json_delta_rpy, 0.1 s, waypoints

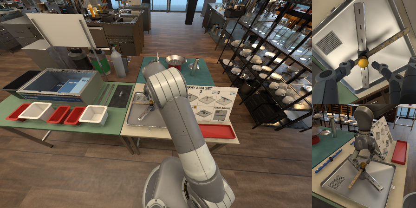R 553 391 121, 0 0 -100, -42 -91 0, 48, tips 0 -39 176, 30 124 158, 0 32 178, -30 124 158. Base. Camera 13 179 789, 60 19 -78, 30 -95 0

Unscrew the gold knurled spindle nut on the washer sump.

{"arm": {"position": {"x": 0.3, "y": 0.1, "z": -5.5}, "rotation": {"roll": 0.0, "pitch": 0.0, "yaw": -23.9}, "grip": 0.15, "thumb": {"thumb_x": 0.0, "thumb_y": 7.6, "thumb_z": -2.1}, "index": {"index_x": 0.0, "index_y": -1.5, "index_z": 0.5}, "middle": {"middle_x": 0.0, "middle_y": -11.8, "middle_z": -3.5}, "ring": {"ring_x": 0.0, "ring_y": -1.5, "ring_z": 0.5}}}
